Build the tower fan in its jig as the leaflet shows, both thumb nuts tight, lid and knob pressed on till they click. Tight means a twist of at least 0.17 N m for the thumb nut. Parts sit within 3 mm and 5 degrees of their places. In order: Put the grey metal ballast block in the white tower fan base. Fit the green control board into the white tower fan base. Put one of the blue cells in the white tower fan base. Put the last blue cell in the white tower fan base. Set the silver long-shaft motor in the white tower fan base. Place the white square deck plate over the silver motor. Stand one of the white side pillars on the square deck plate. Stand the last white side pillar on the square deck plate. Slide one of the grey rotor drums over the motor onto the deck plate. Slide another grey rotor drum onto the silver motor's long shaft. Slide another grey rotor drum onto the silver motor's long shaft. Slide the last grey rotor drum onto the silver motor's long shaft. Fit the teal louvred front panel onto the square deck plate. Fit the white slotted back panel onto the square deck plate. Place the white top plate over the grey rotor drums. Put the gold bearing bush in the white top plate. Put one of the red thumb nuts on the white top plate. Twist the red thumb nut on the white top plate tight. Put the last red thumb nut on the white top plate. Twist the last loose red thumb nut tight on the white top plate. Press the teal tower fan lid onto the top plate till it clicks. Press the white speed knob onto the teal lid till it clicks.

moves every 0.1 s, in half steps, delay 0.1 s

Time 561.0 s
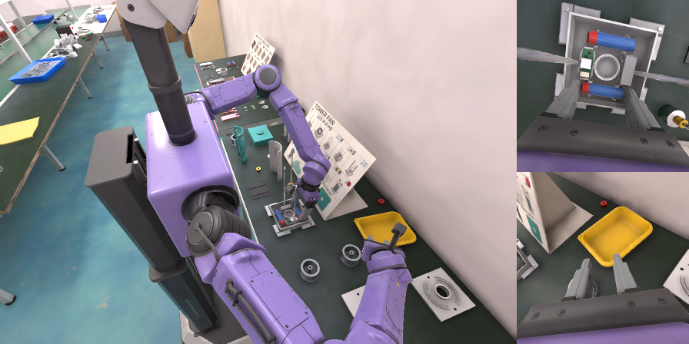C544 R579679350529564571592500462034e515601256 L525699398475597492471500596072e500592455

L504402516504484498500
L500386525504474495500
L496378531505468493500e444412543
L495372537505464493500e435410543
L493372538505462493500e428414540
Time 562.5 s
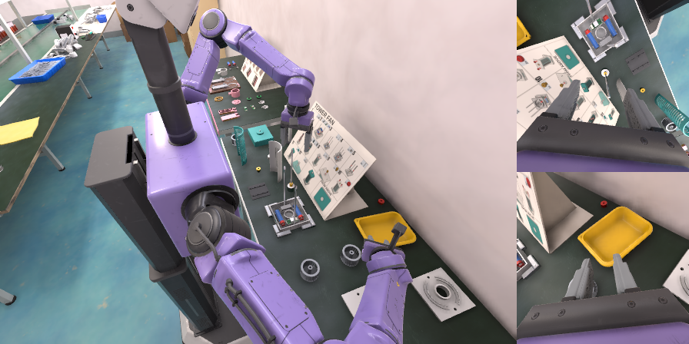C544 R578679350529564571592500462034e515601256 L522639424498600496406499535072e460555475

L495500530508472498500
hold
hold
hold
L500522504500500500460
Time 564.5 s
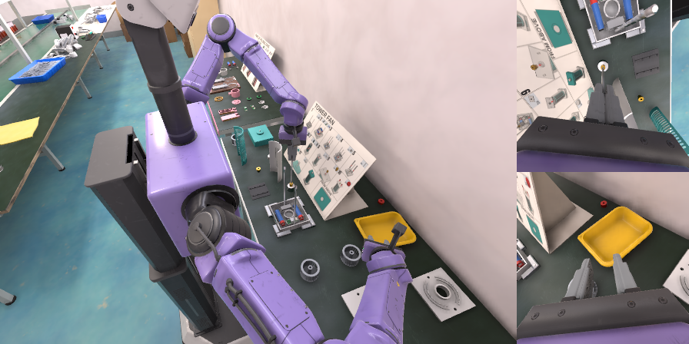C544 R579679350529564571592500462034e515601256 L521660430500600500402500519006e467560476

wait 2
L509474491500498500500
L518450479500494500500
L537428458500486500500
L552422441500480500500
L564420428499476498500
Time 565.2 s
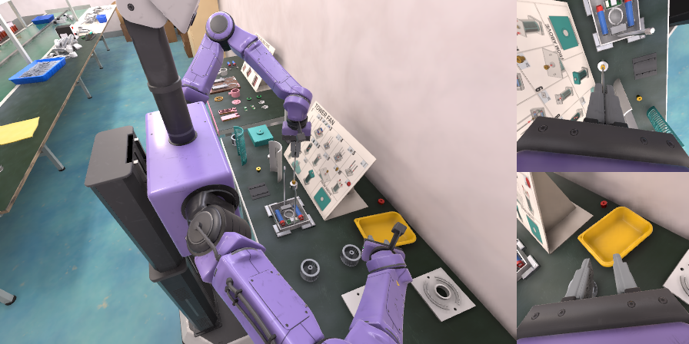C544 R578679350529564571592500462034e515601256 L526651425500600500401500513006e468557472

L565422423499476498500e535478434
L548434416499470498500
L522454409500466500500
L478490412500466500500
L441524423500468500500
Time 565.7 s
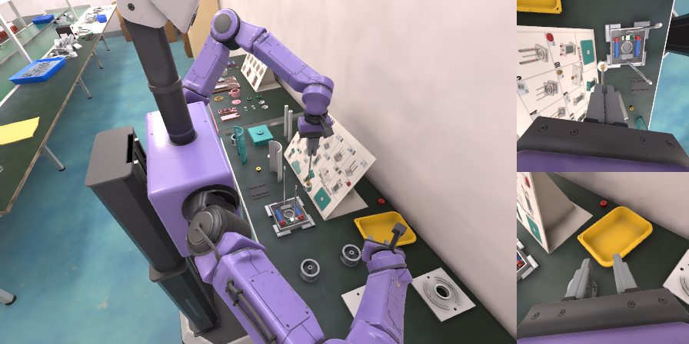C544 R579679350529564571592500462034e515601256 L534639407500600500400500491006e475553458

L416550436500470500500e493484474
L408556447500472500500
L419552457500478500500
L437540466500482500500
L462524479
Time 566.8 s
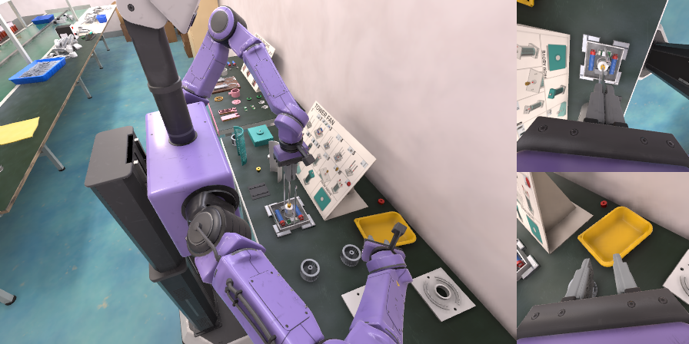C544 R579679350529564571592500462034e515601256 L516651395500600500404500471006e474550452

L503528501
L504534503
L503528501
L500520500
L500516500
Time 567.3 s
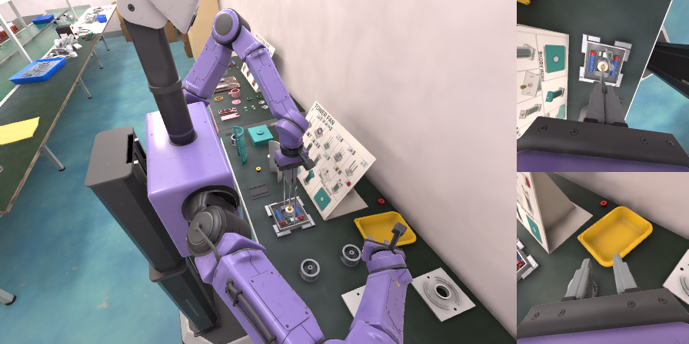C544 R579679350529564571592500462034e515601256 L516656395500600500404500471006e477552451

hold
hold
L500500500
hold
hold
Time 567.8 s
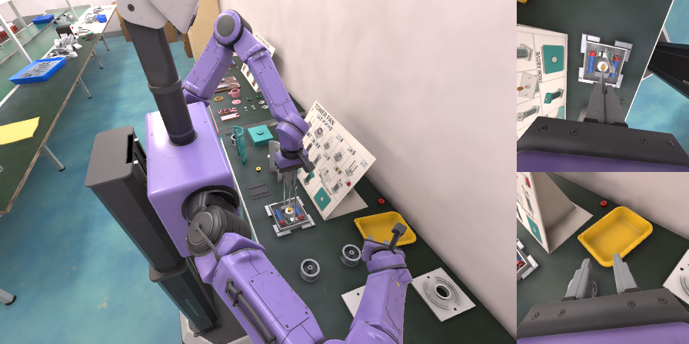C544 R579679350529564571592500462034e515601256 L516657395500600500404500471006e478553451

L500506500
L500512500
L500514500
hold
L500502500
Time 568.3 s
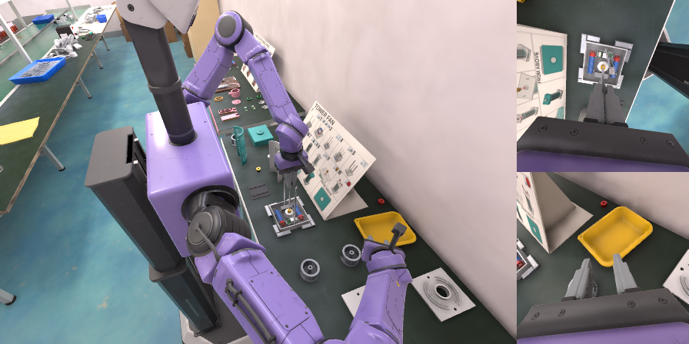C544 R579679350529564571592500462034e515601256 L516659395500600500404500471006e479554451

hold
hold
R498484501493500504528 L500500500500500500515
R497466499483500507500 L500496500
R498440496470500511500 L500478500
R496426493463500515500 L498454501e476482506
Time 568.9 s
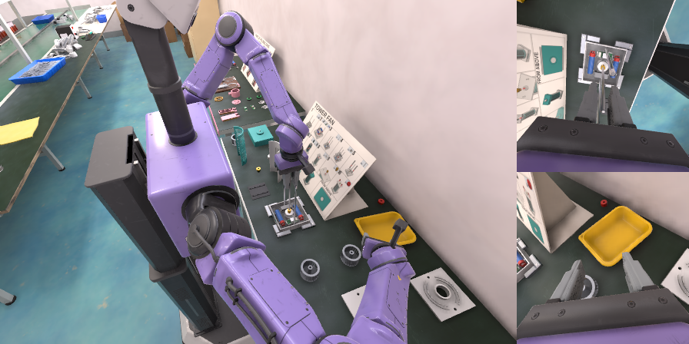C544 R578675349527570566593500462062e516594258 L516658395500600500404500471021e478553451

R497416490457500516500 L499434503e465476512
R496412488455500517500 L499426507500498500500e459476517
R498412488455502517500 L499428532500492500500e451480535
R503416485457504518500 L498434564500486500500e439484552
R515436476465514514500 L495446598500478500500e429488567
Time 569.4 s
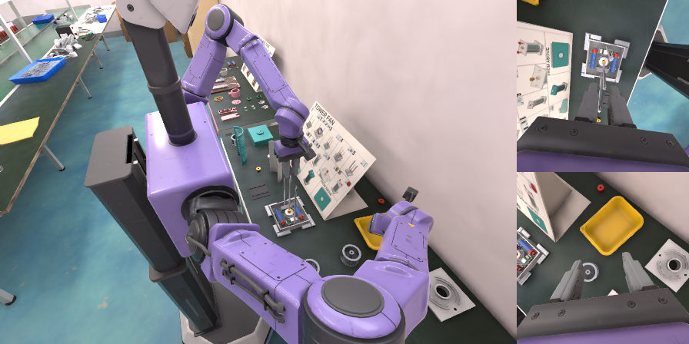C544 R578657347518589542592500461062e517572268 L516644399501600500406501467021e469549456

R530464466472524508500 L494460616500474500500e423494572
R543504457487534498500 L493476628501472502500e425502569
R552536452502538490500 L494490630501470502500e428510565
R555560450514538484500 L496504629501470502500e436514559
R555568450517538482500 L496516629501470502500
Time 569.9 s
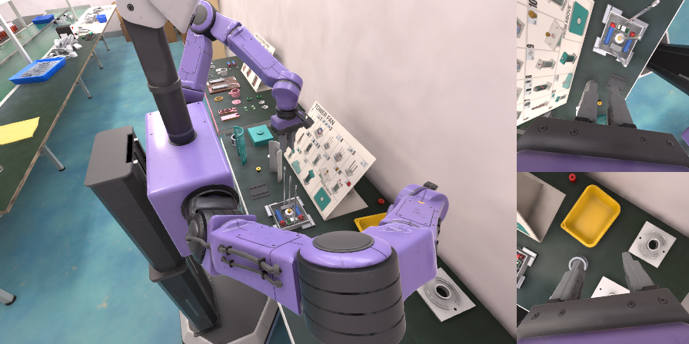C544 R586658338526592530581495442062e517567273 L515639425501600499414500449021e454549471

R553570451518538479500 L494526630503470501500
R554568453518540479500e524494533 L494530630503472501500
R551566455517538480500e537470578 L494530625503472501500
R546564458516534483500e552444654 L496528617503474501500
R544562459517532484500e563456693 L496528617503474501500
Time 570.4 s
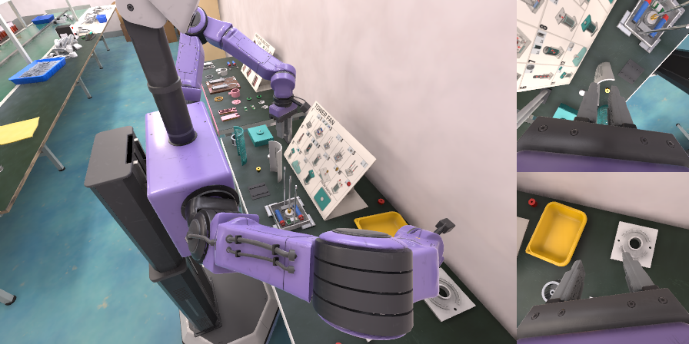C544 R597672329547583530562494422062e523565282 L514644450500600499426500433021e443555481

R549558456517534482500e566492676 L496528622502474499500
R554558453518538479500e560534622 L495530627502472499500
R557560450517538477500e556560577 L495530627502472499500
R549558451514534479500e547566543 L494526614503474501500
R539548459511528483500e537558523 L496520595503478501500
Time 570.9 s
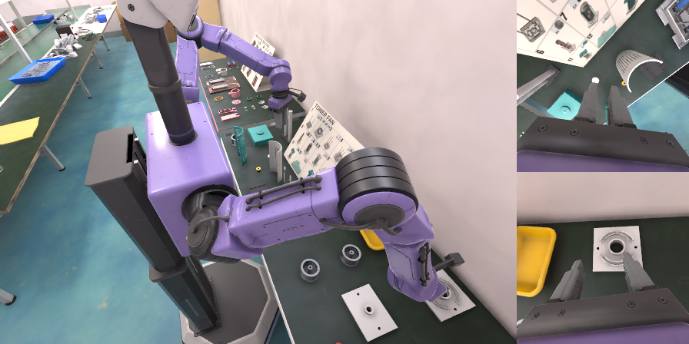C544 R608685319564572527540499408062e535570307 L513650475501600499440500420021e437560487

R524532474508520489500 L496514565503484501500
L499508537
R504506495501504497500 L499504514
hold
hold
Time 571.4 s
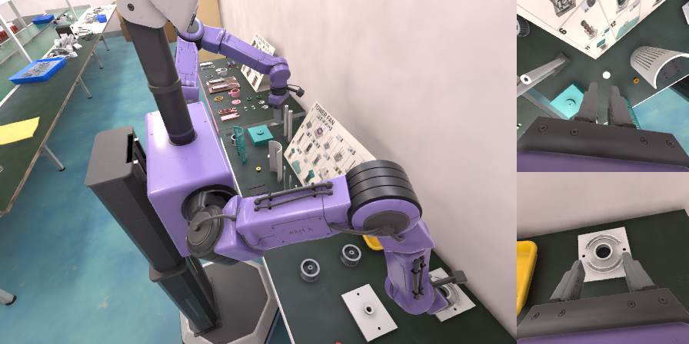C544 R611689316569568523532500405062e538575308 L513652484501600500446501416021e436562488

R500500500 L500500500
R504502503
R521514509
R540530515500502500500
R553546519
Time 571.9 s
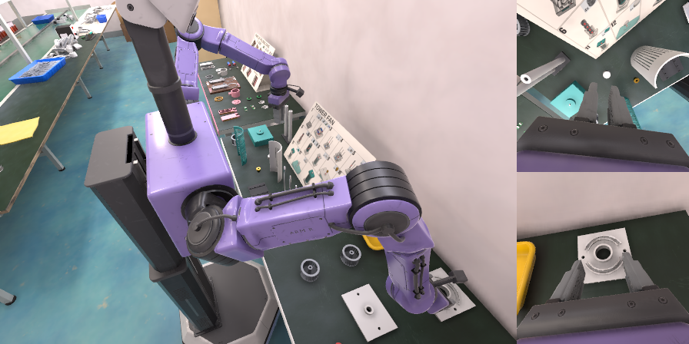C544 R613690317569568523532500405062e539576308 L512652484501600501446501416021e436562488

R555554518
R547548516
R535536511
R521520505
hold
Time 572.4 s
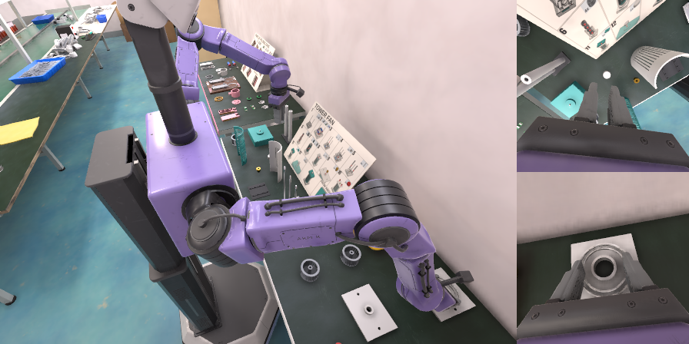C544 R623700320569568523531500405062e543589311 L513652484500600501446501416021e436562488

hold
hold
R500500500500500500460
R500500500500500500460
R500500500500500500460
R500500500500500500490
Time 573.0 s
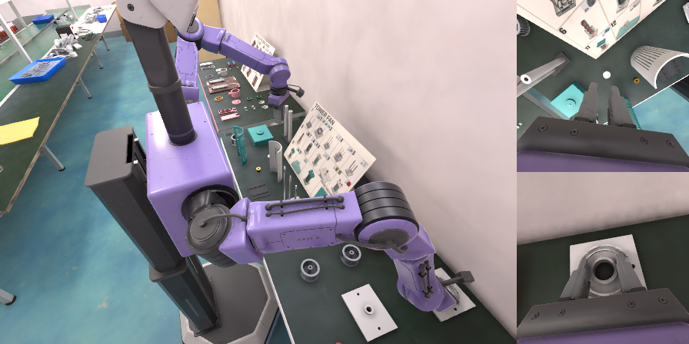C544 R623700320569568523531500405041e544590311 L513652484500600501446501416021e436562488

R500500500500500500490
R500500500500500500490
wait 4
R484476513
R470454529
R447436553502500499500
R430436569
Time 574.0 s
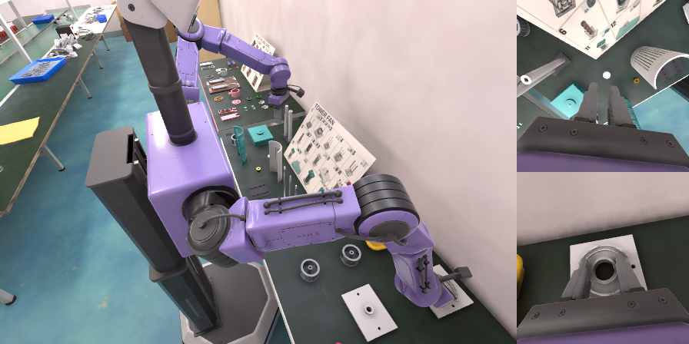C544 R620695324569568523531500405041e542583314 L513652484500600501446501416021e436562488

R427448568e467432579
R435458561e461452623
R445468550e446482680
R454470542498500501500e427518717
R468476533e430536684
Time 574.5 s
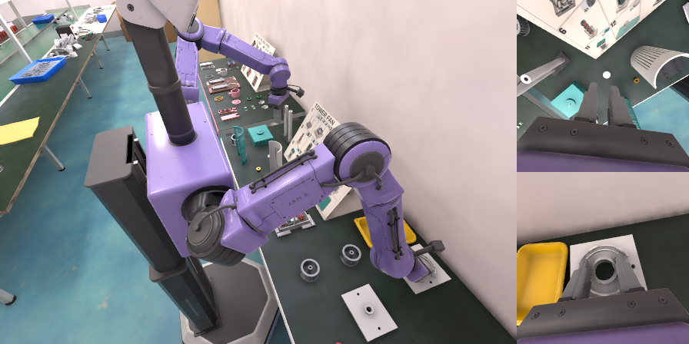C544 R606686336569568523531501405041e532574341 L513652484500600501446501416021e436561488

Re451532612
hold
hold
hold
hold
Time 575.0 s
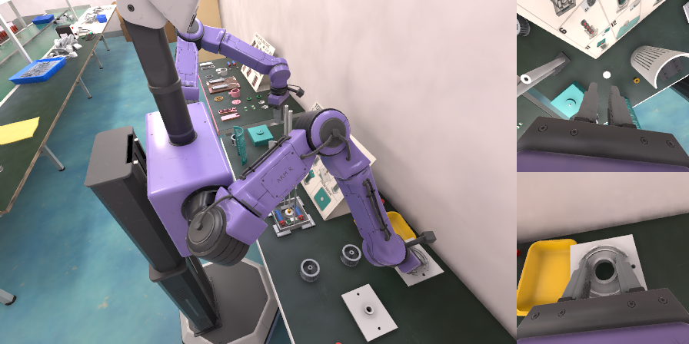C544 R604684338569569523531500405041e526578355 L513652484500600501446501416021e436562488

hold
hold
R499494498
R499470494e496466480
R496440488e490432455
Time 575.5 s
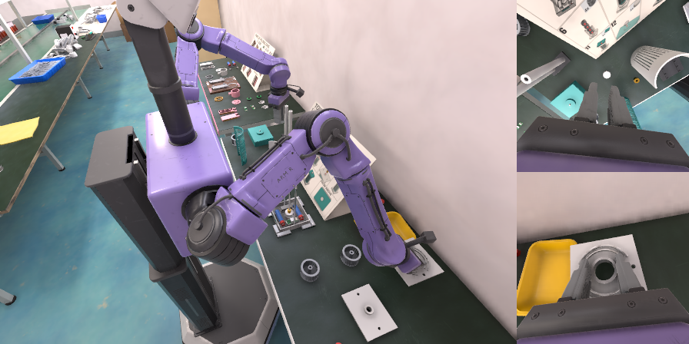C544 R604683338569568522531500405041e526577355 L513652484500600501446501416021e436562488

R496410484e481400426
R493394483e468392418
R495386482
R495382482
R495382482
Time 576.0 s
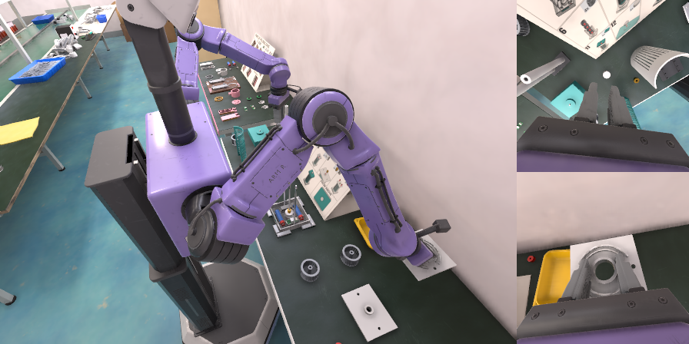C544 R603662335570568522531500405041e519556341 L513652484500600500446501416021e436562488

R495384482502500499500e432426443
R498396483e437440454
R496414484e446454463
R499444489
hold
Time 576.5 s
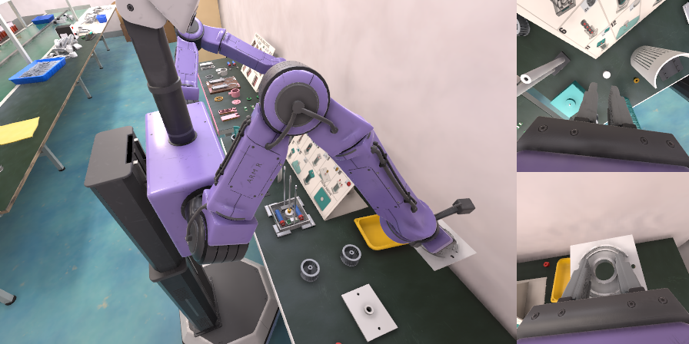C544 R602642331570568523531500405041e507544331 L512652484500600501446501416021e436562488

hold
hold
hold
R500498500
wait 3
Re500498491
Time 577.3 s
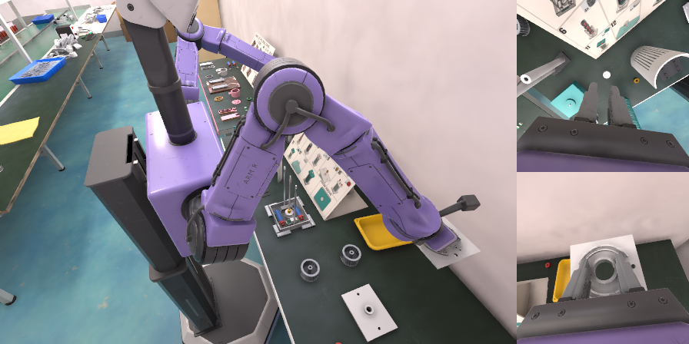C544 R602641331570568523531500405041e506544330 L513652484500600501446501416021e436562488

Re500496475
Re500494462
R489498513498500505500
R469494536497500511500e478482458
R448492564494500519500e470478414
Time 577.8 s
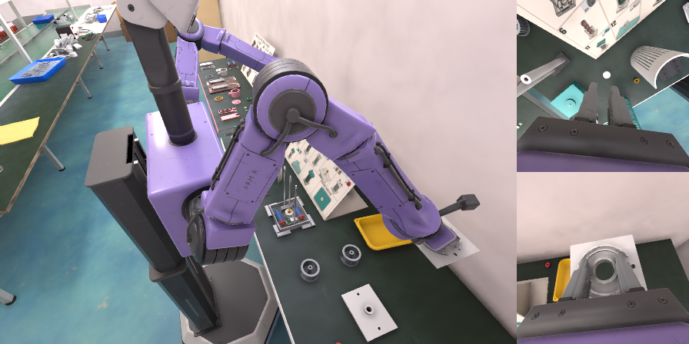C544 R601641333568570522531500405041e505542324 L513652484500600501446501416021e436562488

R431484588492500524500e481488356
R420478601492500527500e491502351
R414474607492498527500
R408480608493498522500
R402486610
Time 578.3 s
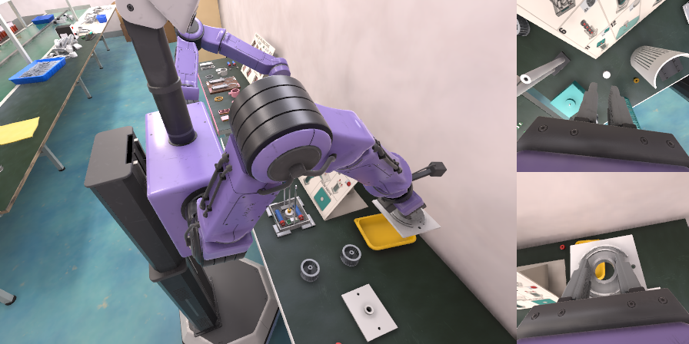C544 R585637353555581518531500405041e501541304 L513652483500600501446501416021e436562488

R399492612498500505500
R397498609501500497500e453478570
R398502602504502491500e464486555
R397504597506500486500e473492544
R397504597507500483500e479496543
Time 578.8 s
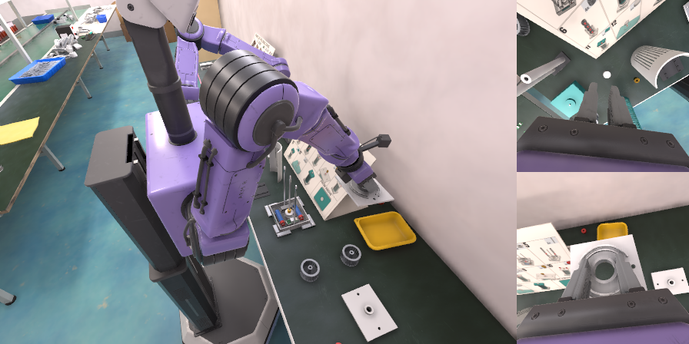C544 R564636375557580517530499405041e493537316 L512652484500600501446501416021e436562488

R398504599507500483500e490500546
R397504600507500483500e506506546
R397504600505500484500e522512550
R405502591506500486500e532518551
R421502578505500488500e537520548
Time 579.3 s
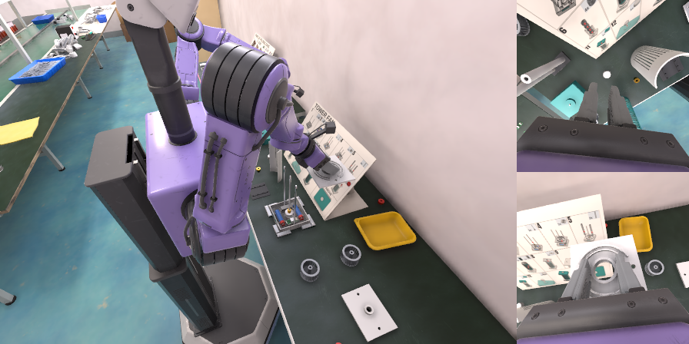C544 R543637395567571520529499404041e494538326 L512652484500600501446501416021e436562488

R444500557504500491500e533518537
R468500533
hold
R496500502
hold
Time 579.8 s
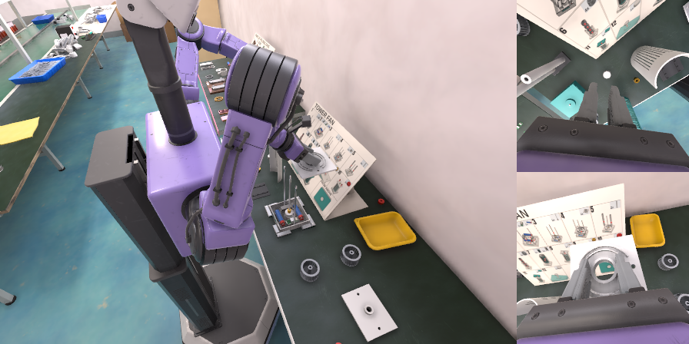C544 R536637403570568521529500404041e498540331 L513652484500600500446501416021e436562488

hold
hold
B493500500
B479500500
B463500500
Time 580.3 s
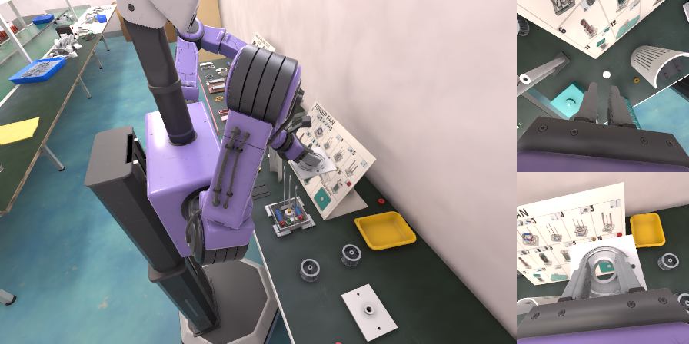C544 R534637402569569521529500404041e495540330 L511653483500600500446500416021e433562487

B450500500
B442500500
B439500500
B442500500
B451500500
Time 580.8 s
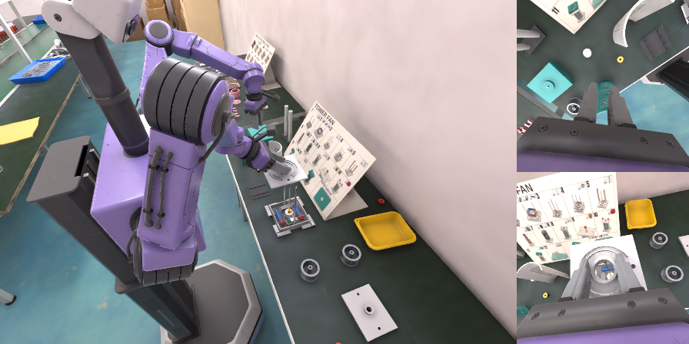C544 R506636392570568521529500404041e469540321 L483652474501600501446501416021e407562478

B465500500
B481500500
hold
hold
hold
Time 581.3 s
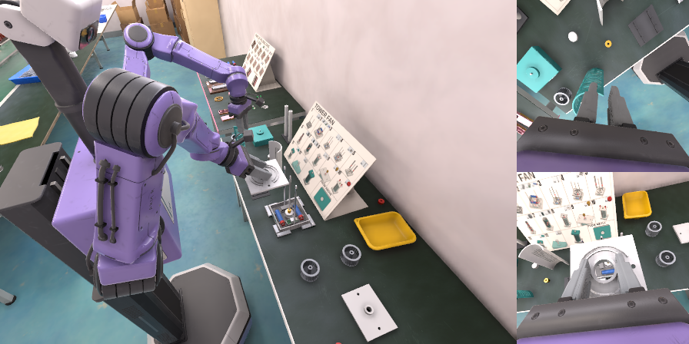C544 R498637389570568521529500404041e460540318 L475652471501600501446501416021e398562475

hold
hold
hold
hold
hold
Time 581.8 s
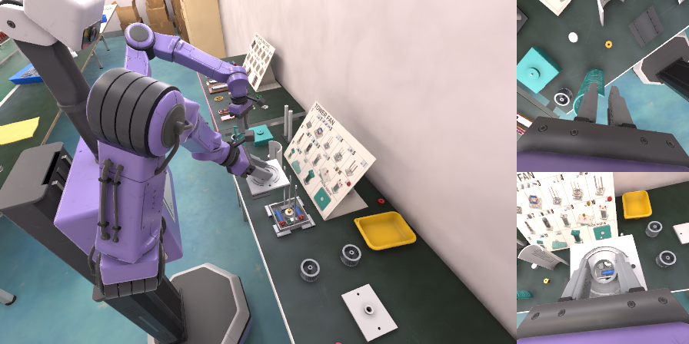C544 R497637389570568521529500404041e460540318 L474652471501600501446501416021e398562475

hold
hold
R523504506e531512499
R550510514e549522503
R575516522
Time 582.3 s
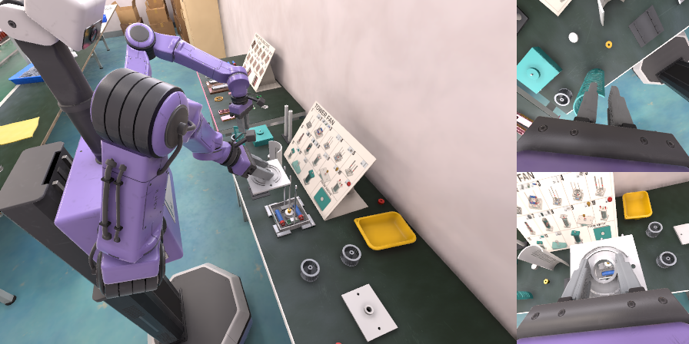C544 R500637390570568521529500404041e464542318 L474652471501600501446501416021e398562475

R586518525
R581518525502498499500
R572516521
R548518513
R526518507
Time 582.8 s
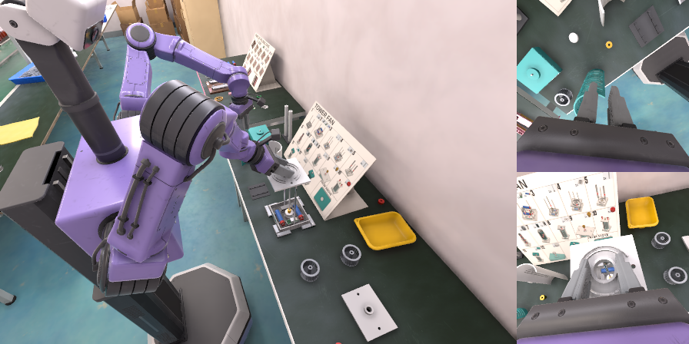C544 R516641395570568522530500405041e473547321 L475652471501600501446501416021e398562475

R508520503
R501518502
R498514501
hold
hold
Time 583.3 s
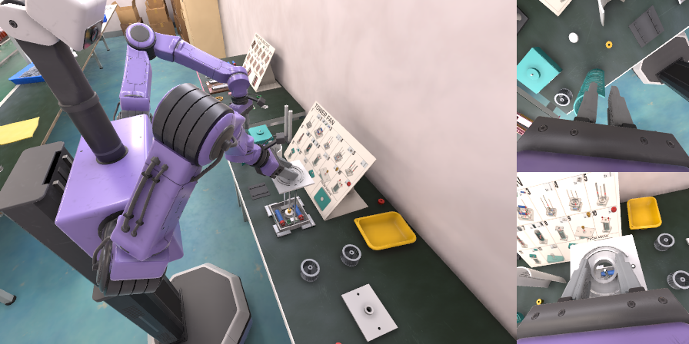C544 R518645396570568522530500405041e474549323 L475652471500600500446501416021e398562475

hold
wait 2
R499524498
R499550498e508520532
R499578498e516532548
R500592500e520542555
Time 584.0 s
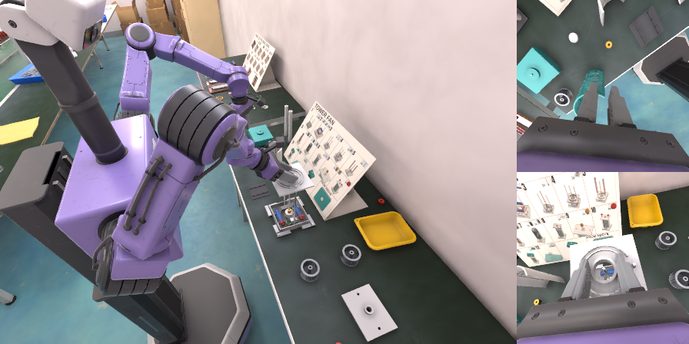C544 R518651395570568522530500405041e475552327 L475652471500600501446501416021e398562475

R498598501e524550555
R497598499e524556555
R497598499e531564547
R499596498e546574535
R499598498e559588521
